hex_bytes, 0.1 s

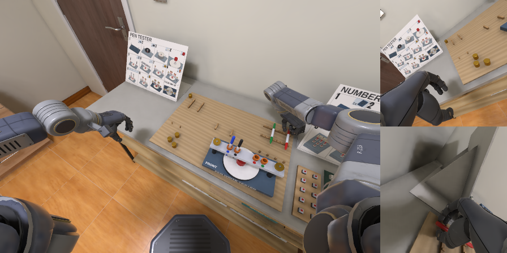R 484 566 421, 14 99 -8, 85 -16 -50, 19, tips 15 30 124, 24 64 125, 6 64 126, -10 40 66, -22 39 59. L -261 466 330, 0 100 0, -38 0 -93, 38, tips 15 -20 125, 24 -74 125, 6 -73 125, -10 -40 66, -21 -39 59. Base. Head 0 52. Camera 594, 0 79 62, 100 0 0

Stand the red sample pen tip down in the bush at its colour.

800800800800800800DC78028288008007C08008017B7800800800800800800800800800800800800800990800800800800800800800800800800800800800800800800800800800800
